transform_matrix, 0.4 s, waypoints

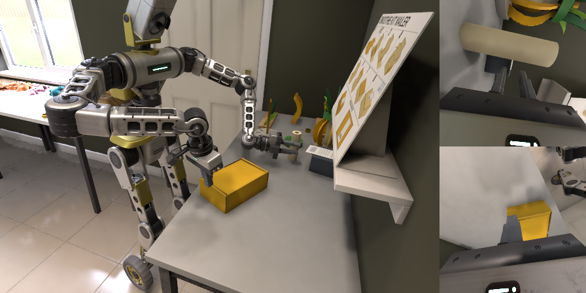R 486 -188 962, 5 20 -98, -97 23 0, 0. L 595 293 903, 89 45 -8, 9 0 100, 27. Base. Camera 855 -672 1407, -50 73 -47, 82 57 2
right matrix: -0.222 -0.974 0.046 0.486 -0.952 0.227 0.204 -0.188 -0.209 0.002 -0.978 0.962; gripper: 0.000
left matrix: -0.450 0.088 0.889 0.595 0.892 0.003 0.452 0.293 0.037 0.996 -0.080 0.903; gripper: 0.027
base: 0.000 0.000 0.000

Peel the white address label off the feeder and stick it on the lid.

left matrix: -0.448 0.088 0.889 0.622 0.893 0.010 0.449 0.306 0.031 0.996 -0.084 0.899; gripper: 0.023
